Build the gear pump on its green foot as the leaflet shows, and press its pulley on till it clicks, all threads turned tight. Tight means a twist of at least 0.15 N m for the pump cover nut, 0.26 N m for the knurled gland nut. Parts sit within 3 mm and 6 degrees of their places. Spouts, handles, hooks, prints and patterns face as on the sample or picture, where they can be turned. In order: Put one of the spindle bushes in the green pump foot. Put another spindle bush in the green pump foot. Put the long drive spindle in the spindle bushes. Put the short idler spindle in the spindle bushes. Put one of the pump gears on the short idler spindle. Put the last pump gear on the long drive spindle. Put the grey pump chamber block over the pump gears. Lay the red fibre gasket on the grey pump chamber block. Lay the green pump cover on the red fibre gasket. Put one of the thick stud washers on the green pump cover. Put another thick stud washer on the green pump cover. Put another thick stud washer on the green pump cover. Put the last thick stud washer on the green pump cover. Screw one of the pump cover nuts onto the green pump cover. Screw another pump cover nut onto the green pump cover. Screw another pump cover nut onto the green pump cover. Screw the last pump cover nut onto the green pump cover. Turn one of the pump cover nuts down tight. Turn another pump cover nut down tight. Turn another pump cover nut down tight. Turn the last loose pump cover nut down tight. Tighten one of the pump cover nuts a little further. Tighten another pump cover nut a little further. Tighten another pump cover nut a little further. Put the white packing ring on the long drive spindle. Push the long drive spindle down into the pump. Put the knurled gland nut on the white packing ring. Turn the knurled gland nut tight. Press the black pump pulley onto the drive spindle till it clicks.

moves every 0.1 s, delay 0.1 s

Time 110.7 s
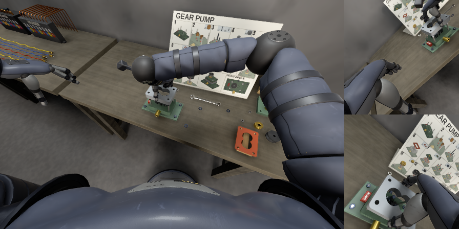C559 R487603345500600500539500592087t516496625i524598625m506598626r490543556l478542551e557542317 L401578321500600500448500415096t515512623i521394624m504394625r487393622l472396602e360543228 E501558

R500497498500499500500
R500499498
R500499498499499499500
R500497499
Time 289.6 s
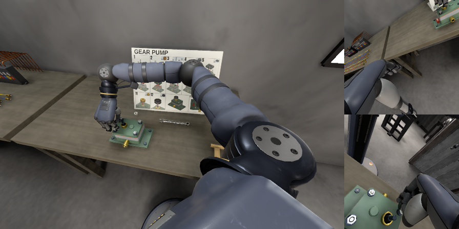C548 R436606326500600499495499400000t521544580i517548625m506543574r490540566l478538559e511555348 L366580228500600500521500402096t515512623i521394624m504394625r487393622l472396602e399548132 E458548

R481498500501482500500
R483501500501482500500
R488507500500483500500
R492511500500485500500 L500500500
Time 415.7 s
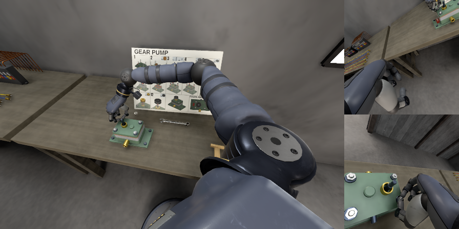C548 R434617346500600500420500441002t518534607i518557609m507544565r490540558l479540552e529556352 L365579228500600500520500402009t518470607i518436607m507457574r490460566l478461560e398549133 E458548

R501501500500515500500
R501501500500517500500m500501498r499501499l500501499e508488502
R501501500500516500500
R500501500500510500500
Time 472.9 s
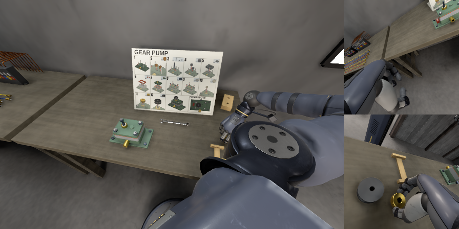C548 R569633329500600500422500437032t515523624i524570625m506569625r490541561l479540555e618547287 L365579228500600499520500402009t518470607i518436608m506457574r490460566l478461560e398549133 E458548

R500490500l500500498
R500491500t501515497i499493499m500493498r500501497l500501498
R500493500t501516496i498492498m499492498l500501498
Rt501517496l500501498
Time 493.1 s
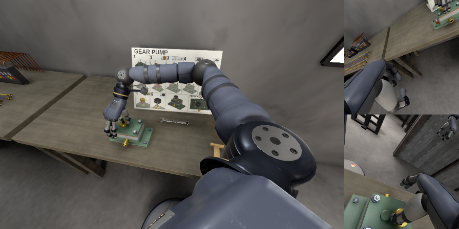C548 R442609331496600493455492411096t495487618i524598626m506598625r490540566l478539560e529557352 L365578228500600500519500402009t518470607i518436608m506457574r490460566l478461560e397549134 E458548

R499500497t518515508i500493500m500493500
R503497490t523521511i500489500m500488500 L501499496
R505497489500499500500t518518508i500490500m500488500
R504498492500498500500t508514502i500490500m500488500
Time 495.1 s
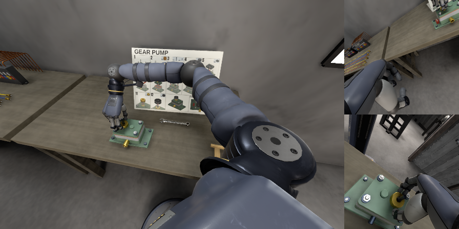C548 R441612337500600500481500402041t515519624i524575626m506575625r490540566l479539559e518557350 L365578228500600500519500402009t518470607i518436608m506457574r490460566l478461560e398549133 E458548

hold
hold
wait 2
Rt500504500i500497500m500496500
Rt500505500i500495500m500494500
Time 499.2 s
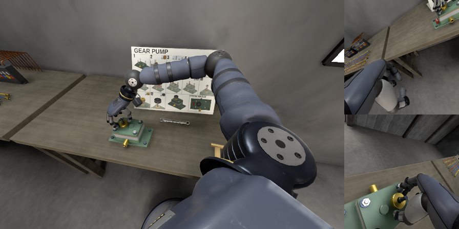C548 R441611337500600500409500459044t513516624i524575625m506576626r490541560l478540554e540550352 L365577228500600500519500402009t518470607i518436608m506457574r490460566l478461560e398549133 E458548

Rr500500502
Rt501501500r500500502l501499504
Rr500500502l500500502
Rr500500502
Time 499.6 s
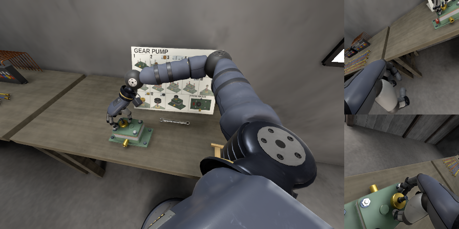C548 R441611337500600500409500459043t514518624i524575625m506576626r490541564l479539559e540550352 L365577228500600500519500402009t518470607i518436608m506457574r490460566l478461560e398549133 E458548

Rr500500502
R500499500500493500500
R500500500500483500500r500499501
R500501500500473499500r500499501
R500501500500465499500
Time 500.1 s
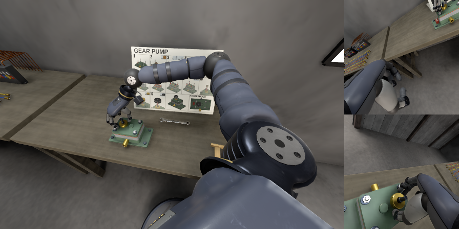C548 R441611337500600501420500439043t514518624i524576625m506576626r490540566l478539560e536553352 L365577228500600500519500402009t518470607i518436608m506457574r490460566l478461560e398549133 E458548

R500500499500461500500e470508498
R500500499500460500500
R501500499500464500500
R500500499500471500500
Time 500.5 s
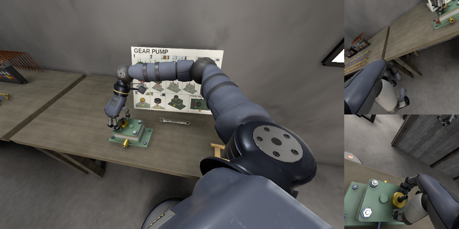C548 R441611336500600500460500408043t514518624i524576625m506576626r490540566l478539560e523556351 L365578228500600500519500402009t518470607i518436608m506457574r490460566l478461560e398549133 E458548

R500500500500482500500
hold
hold
hold
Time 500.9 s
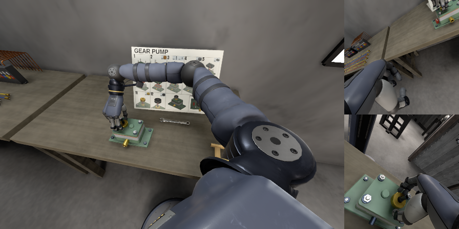C548 R441611336500600500481500402043t514518624i524576625m506576626r490540566l478539560e519557350 L365578228500600500519500402009t518470607i518436608m506457574r490460566l478461560e398549133 E458548

hold
Rt501505500i500495500m500494500
hold
Ri500495500m500494500
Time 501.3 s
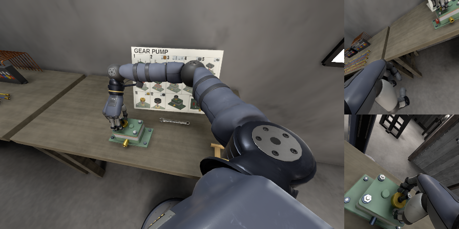C548 R441611336500600500481500402035t515521624i524572625m506571626r490540566l478539560e519557350 L365578228500600500519500402009t518470607i518436608m506457574r490460566l478461560e398549133 E458548

Rt500500501i499500500m500494500
Rt500508499i499496499m500495498
Rt502522494i499489497m500490495r500500498l501500498
Rt503531490i499485496m500486494r500500497
Rt502525492i499488497m500488495r500500497l501500497
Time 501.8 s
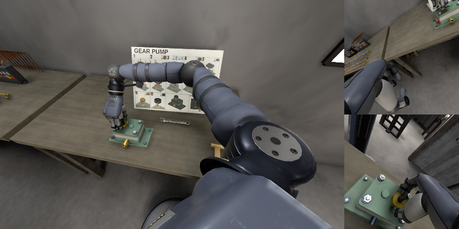C548 R441612336500600500480500402031t515524624i524570625m506569625r490540564l479539558e519557350 L365578228500600500519500402009t518470607i518436608m506457574r490460566l478461560e398549133 E458548

Rt502526492i498486497m499486495r500500497
Rr500500497l501500498
R501499499500502500500t502527491i498485496r500500497l500500498
R501500499500509500500t502528491m500486495r500500497l500500498e509497502
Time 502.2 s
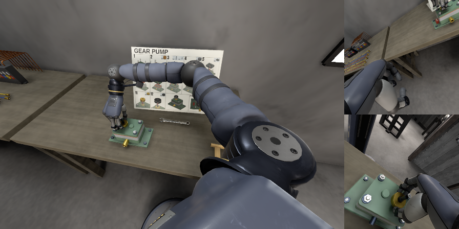C548 R441612336500600500478500403031t515523624i524570625m505568625r490540560l479539555e519557350 L365578228500600500519500402009t518470607i518436608m506457574r490460566l478461560e398549133 E458548

R500500499500518500500t503529490l500500498 Le500501500
R500500500500530500500t505532489i497484496m500484494r500501498l500501498e527495505
R500499500500538500500t507535486i497483495m500482493l500501498
R499500500500542500500t511535486r500501498
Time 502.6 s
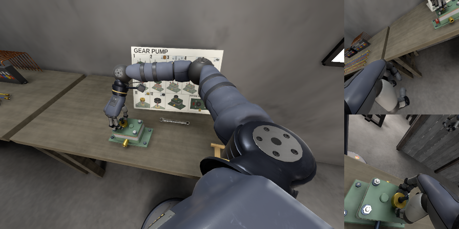C548 R441612336501600500437501423028t507525623i525569625m507568625r491541558l479540552e529555352 L365578228500600500519500402009t518470607i518436608m506457574r490460566l478461560e398549133 E458548

R501499500500541500500t513534487i497483495m499483493r499501499l500501499e531488502
R501499499500535501500t516534487i496483495r499501499l500501499
R502499497500525501500t517532488i496481495r500501499
R503498496500513500500t518532488i496481494m500488495r500502499l500501499
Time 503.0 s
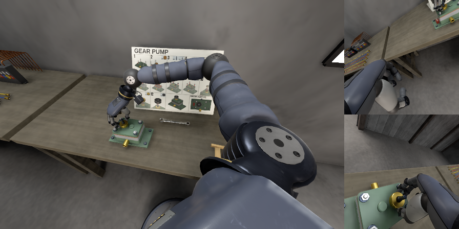C548 R440612337499600500409499458021t506529622i525569625m506562623r490542556l478541551e540551351 L365578228500600500519500402009t518470607i518436608m506457574r490460566l478461560e398549132 E458548

R503498494
Rt519530488i496480493m500491496
hold
R503497493t514520493i498487496m499494497
R503493493t503505499i501497499m500499499
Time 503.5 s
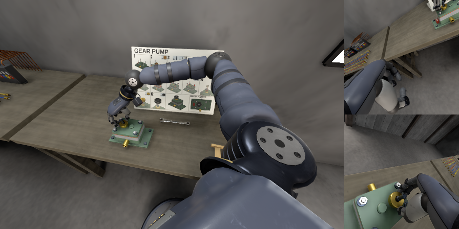C548 R440612337499600500409499459021t506529622i523569625m506562623r490543556l478542551e540550351 L365578227500600500519500402009t518470607i518436608m506457574r490460566l478461560e398549132 E458548

R503488493500500499500t500499500i501501500m500501500e502492500
R503485493t500498500i501502500m501503500e501490500 Le501502500
R503486496t501497500i500504500m500502500e501491499
Rt502491501i500508500m500508501r500499502l500499501e501497500 Le499504501
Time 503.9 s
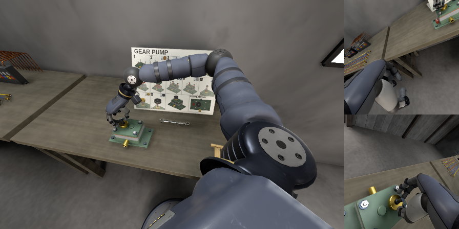C548 R441605337500600500409500460027t506526622i525572625m506565624r490543556l478542551e540546353 L365576228500600500519500402009t518470607i518436608m506457574r490460566l478461560e397549134 E458548

Rt505488501i499508500m500512501r500497503l501497503
R499501501t506491501i499504500m500510501r500499505l501498505
Rt506495501m500506501r500499504
R501496499t504495501i500503500m500506501l500500502
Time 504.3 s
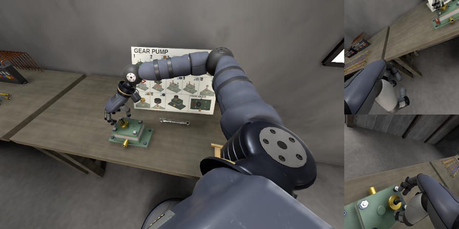C548 R441606336500600500409500460047t513516624i524578625m506577625r490541561l478540556e540547352 L365578228500600500519500402009t518470607i518436608m506457574r490460566l478461560e398550133 E458548

R503486499500498500500t502489500i500510500m500512500r500500502l500500502
R510477499500495500500t501490500m500510500r500500502
R524475498500493500500r500500502l500500502
R538478497500491500500r500500502
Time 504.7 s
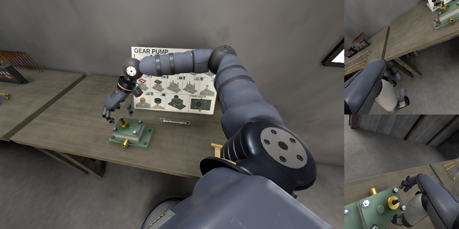C548 R448597336500600500412500452067t515505624i524588625m506588625r490541564l478540558e545545352 L365578228500600500519500402009t518470607i518436608m506457574r490460566l478461560e398550133 E458548

R547488496500490500500r500500502l500500502
R552498495500491500500r500500502l501500501e545502490
R553505494499492500500l501500501 Le500500500
R552507494499492499500
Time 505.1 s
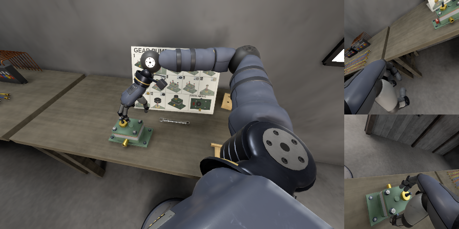C548 R470596333499600500419499441068t515505624i524588625m506588625r490541566l479539559e564546347 L365577228500600500519500402009t518470607i518436608m506457574r490460566l478461560e398550133 E458548

R553508494500492499500
R553510493500493499500
R552509492499494500500
R552509491499495500500
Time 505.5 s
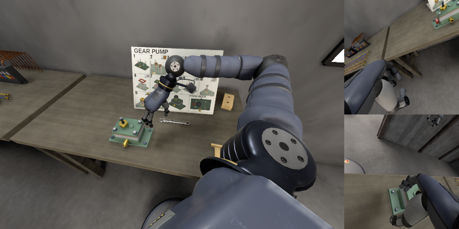C548 R490599330499600500425500434068t515505624i524588625m506588625r490541566l479539559e584550338 L365578228500600500519500402009t518470607i518436608m506457574r490460566l478461560e398550133 E458548

R552510490500496499500
R552510489500497499500
R551509489500497499500
R551509490499497499500
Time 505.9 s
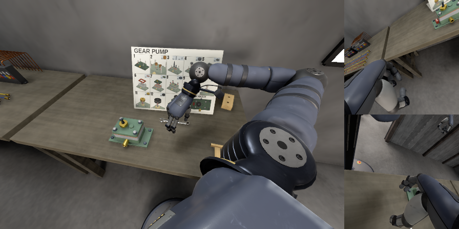C548 R512604326499600501428500430068t515505624i524588625m506588625r490541566l479539559e602553321 L365578228500600500519500402009t518470607i518436608m506457574r490460566l478461560e398550133 E458548

R552509491499497499500e531507453
R552509492500497499500
R552508493500496500500
R552509494500496499500
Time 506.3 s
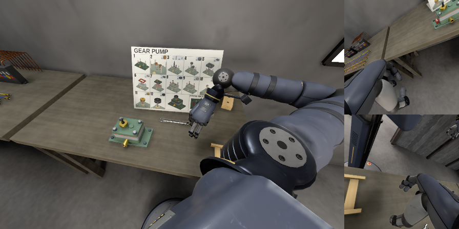C548 R537608321499600500432500426068t515505624i524588625m506588625r490541566l479539559e614555299 L365577228500600500519500402009t518470607i518436608m506457574r490460566l478461560e398550133 E458548

R552509494500496499500e514503455
R553509495500495499500
R553509496500495499500
R552510496500495499500
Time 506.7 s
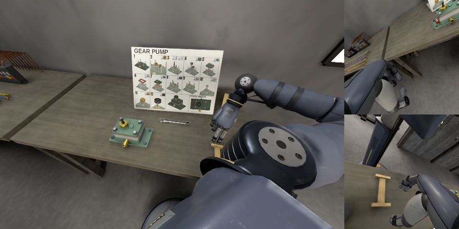C548 R557611319499600500437500422068t515505624i524588625m506588625r490541566l479539559e619555281 L365578228500600500519500402009t518470607i518436608m506457574r490460566l478461560e398550133 E458548

R552512496500494499500
R550516496499493499500e502489481
R544521496499493499500e501487489
R535523498500493499500
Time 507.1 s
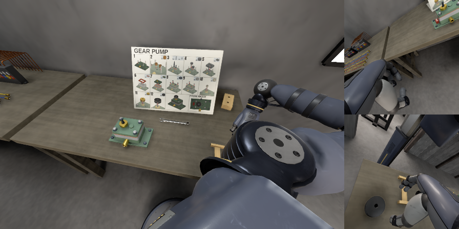C548 R580619317499600500446499416068t515505624i524588625m506588625r490541566l479539559e620551271 L365577228500600500519500402009t518470607i518436608m506457574r490460566l478461560e398550133 E458548

R520523500500495499500
R507520500
hold
R499503500
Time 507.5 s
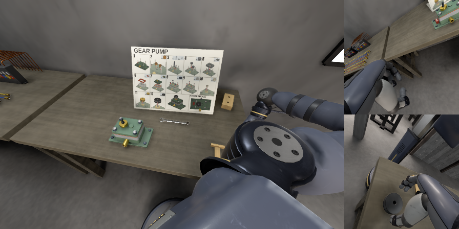C548 R583625316500600499448499414068t515505624i524588625m506588625r490541566l479539559e620551272 L365577228500600500519500402009t518470607i518436608m506457574r490460566l478461560e398550133 E458548

hold
R500500500
R500501501e500495502 Le501493499
R500505501500499500500
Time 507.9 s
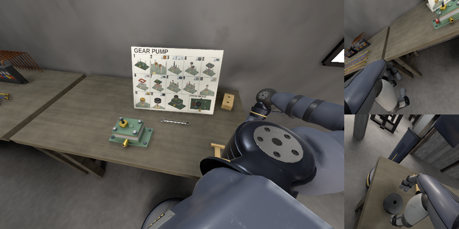C548 R583627316500600500448500414068t515505624i524588625m506588625r490541566l479539559e620552273 L365578228500600500519500402009t518470607i518436608m506457574r490460566l478461560e398550133 E458548

R500509500
R501513500
R500513500
R500512500
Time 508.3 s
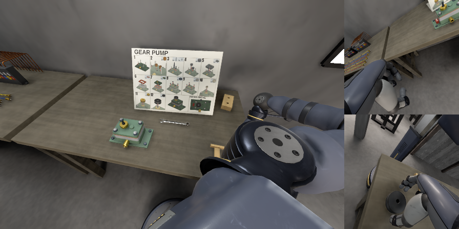C548 R583633316500600500449500414068t515505624i524588625m506588625r490541566l479539559e619553275 L365579228500600500519500402009t518470607i518436608m506457574r490460566l478461560e398550133 E458548

R500509500
hold
hold
hold
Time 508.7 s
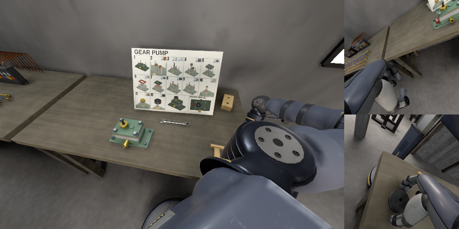C548 R583635317500600500449500414068t515505624i524588625m506588625r490541566l479539559e619553276 L365579228500600500519500402009t518470607i518436608m506457574r490460566l478461560e398550133 E458548

hold
Rt500503500i500498500m500498500
Rt500506500i500494500m500495500
Rt500506500
Rt500506500i500495500m500495500
Rt500505500i500495500m500495500
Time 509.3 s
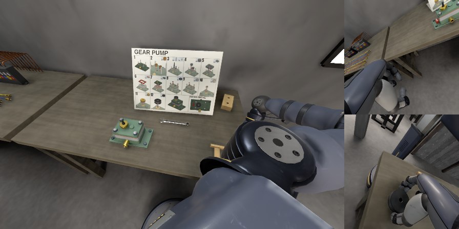C548 R583635316500600500449500414056t515511624i524582625m506583625r490541566l479539559e619553276 L365579228500600500519500402009t518470607i518436608m506457574r490460566l478461560e398550133 E458548

Rt500505500i500495500m500495500
Rt500499500i500495500m500495500
Rt500501500i500499500m500499500
Rt501514499i499495500m500495499r500500499l500500499
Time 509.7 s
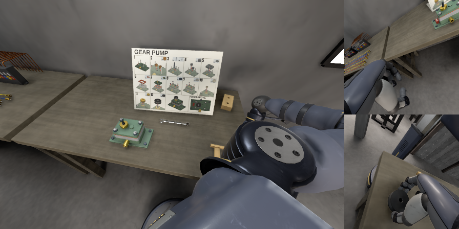C548 R583635316500600500449500414052t515511624i524578625m506578625r490541566l479539559e619553276 L365579228500600500519500402009t518470607i518436608m506457574r490460566l478461560e398550133 E458548

Rt502527495i499490498m500490497r500500497l500500497
Rt503533492i499485497m500486495
R500498500t502531493r500500497l501500497
R500495500t502532492i498482497m500483496r500500497
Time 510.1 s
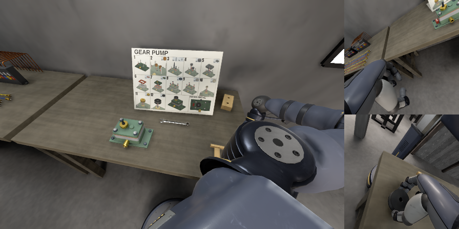C548 R583634317500600500449500414047t515515624i524578625m506578625r490541562l479540556e619553275 L365579228500600500519500402009t518470607i518436608m506457574r490460566l478461560e398550133 E458548

R500492499l501501498
R500490499i498483497m499484496r500500497l500500498
R500489500
R500490500r500501497l500500498
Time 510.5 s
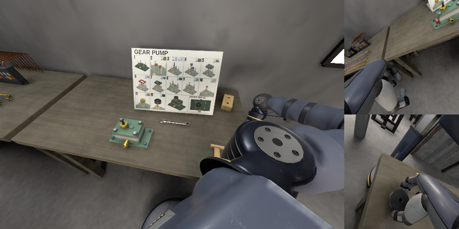C548 R583631316500600500449500414047t515515624i524577625m506577625r490540559l479540554e619552274 L365579228500600500519500402009t518470607i518436608m506457574r490460566l478461560e398550133 E458548

R500493500
hold
Rr499501498l500501499
hold
R499499500
R495498501500503500500
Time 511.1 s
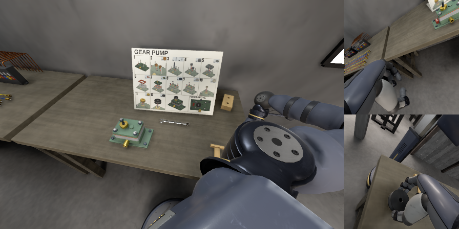C548 R584629316500600500449500414047t515515624i524577625m505577625r490542556l478541551e619551274 L365579228500600500519500402009t518470607i518436608m506457574r490460566l478461560e398550133 E458548

R489496501500507500500e500505497
R476493503501509500500
R463491505501510500500
R453489507500510500500
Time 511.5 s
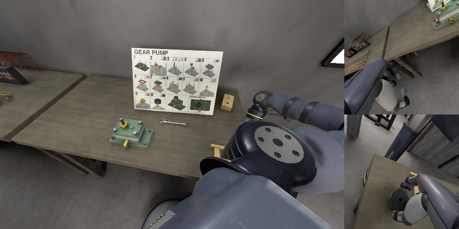C548 R574627318500600500439501421047t515515624i524577625m505577625r490542556l478541551e619553275 L365579228500600500519500402009t518470607i518436608m506457574r490460566l478461560e398550133 E458548

R449489507500509500500
R449489507500509500500e496507525
R450488507500508501500
R450488507500508501500
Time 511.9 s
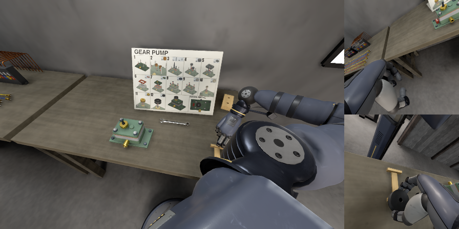C548 R554623321501600500430501429047t515515624i524577625m505577625r490542556l478541551e618555286 L365579228500600500519500402009t518470607i518436608m506457574r490460566l478461560e398550133 E458548

R449488507500508501500
R449488507500508501500
R449487507500508501500
R450486507501509500500
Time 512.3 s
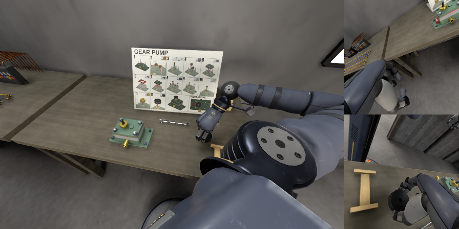C548 R533618324500600500422500437047t515515624i524577625m505577625r490542556l478541551e613554303 L365579228500600500519500402009t518470607i518436608m506457574r490460566l478461560e398550133 E458548

R450485507501510500500
R450483508500511501500
R450482507500511501500
R451482507501511501500
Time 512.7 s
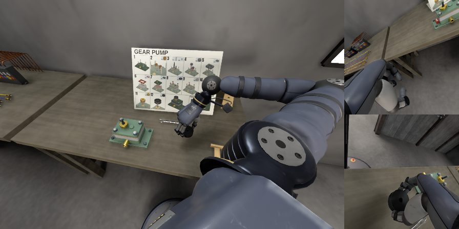C548 R511611327500600500414500450047t515515624i524577625m505577625r490542556l478541551e602553320 L365579228500600500519500402009t518470607i518436608m506457574r490460566l478461560e398550133 E458548

R451482507500510501500
R451482507500509500500
R450483507500509500500e459490533
R450484506501508501500e457488530
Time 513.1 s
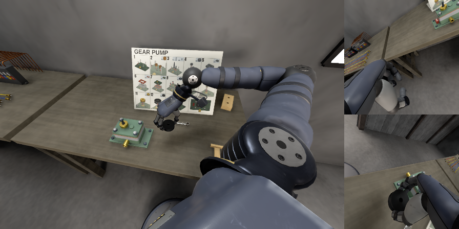C548 R489604330501600500407501462047t515515624i524577625m505577625r490542556l478541551e586550336 L365579228500600500519500402009t518470607i518436608m506457574r490460566l478461560e398549133 E458548

R450484506501507501500e455486527
R451484505500507500500
R451484505500507500500
R450487506500507501500
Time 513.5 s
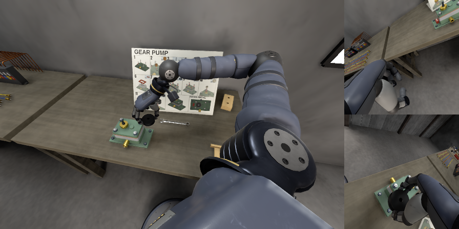C548 R468598333501600500404501473047t515515624i524577625m505577625r490542556l478541551e566545346 L365579228500600500519500402009t518470607i518436608m506457574r490460566l478461560e398550133 E458548

R450489506501507501500
R453495505501509501500e456489509
R458502504500511501500e459489505
R472509503500510500500e472496503
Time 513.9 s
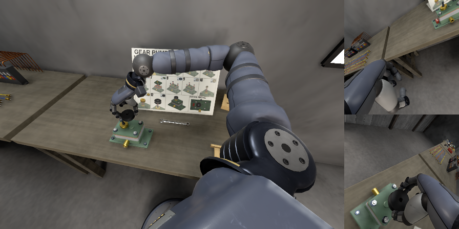C548 R445595335500600500401500487047t515515624i524577625m505577625r490542556l478541551e547540351 L365579228500600500519500402009t518470607i518436608m506457574r490460566l478461560e398550133 E458548

R488515502501506500500e488505502
R499513501501503501500e498506501
R502505501500501501500e501501500
hold
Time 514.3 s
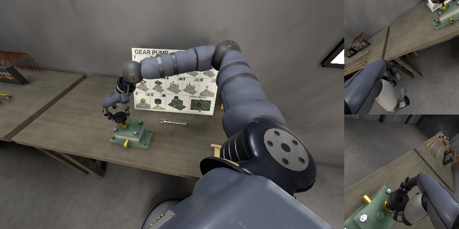C548 R441600336500600500400500493047t515515624i524577625m505577625r490542556l478541551e543542351 L365579228500600500519500402009t518470607i518436608m506457574r490460566l478461560e398550133 E458548

hold
hold
hold
hold
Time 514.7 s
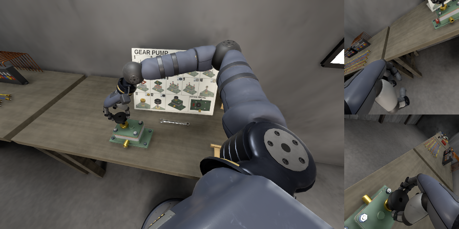C548 R441600336500600500400500493047t515515624i524577625m505577625r490542556l478541551e544542351 L365579228500600500519500402009t518470607i518436608m506457574r490460566l478461560e398550133 E458548

hold
hold
R501501499
R501502500
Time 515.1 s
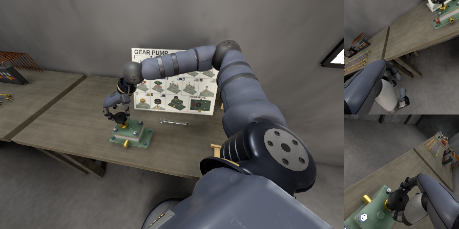C548 R441600336500600500400500493047t515515624i524577625m505577625r490542556l478541551e544542351 L365579228500600500519500402009t518470607i518436608m506457574r490460566l478461560e398550133 E458548

R501503500
R500503500
R500503500
R500503500
